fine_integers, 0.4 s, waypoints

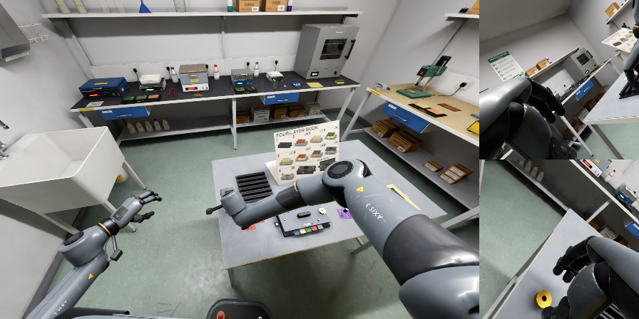R 521 86 59, 0 0 -100, 97 26 0, 46, tips 16 15 123, 26 78 124, 6 78 124, -13 41 66. L 438 361 171, 58 -27 -77, -69 32 -64, 46, tips 17 -15 123, 26 -78 125, 6 -78 125, -13 -40 67. Base. Head 3 45. Camera 132 4 752, 71 3 -70, 5 -100 0
52083,8583,5878,-19068,-24933,-16,4641,1643,1524,12317,2641,7835,12446,560,7796,12404,-1314,4050,6638,43782,36140,17117,-14262,22305,-8110,4621,1690,-1520,12344,2637,-7810,12510,560,-7771,12470,-1311,-4026,6671,0,0,0,474,7793

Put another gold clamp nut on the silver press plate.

52016,8578,3605,-19071,-24932,-15,3306,1744,2959,12118,2538,7102,12347,560,7152,12304,-1313,4050,6438,43780,36131,17120,-14262,22306,-8111,4645,1699,-1525,12346,2607,-7830,12511,560,-7783,12472,-1336,-4077,6632,0,0,-1,451,7793
